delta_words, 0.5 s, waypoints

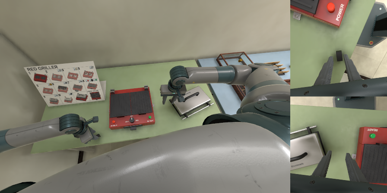R 148 645 319, 0 100 0, -100 0 -4, 44. L -314 726 128, 0 100 0, 59 0 -81, 34. Base. Camera 780, 0 87 49, 100 0 0

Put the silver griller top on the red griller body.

R right 142 away 61 cw 48 L right 0 B500500500
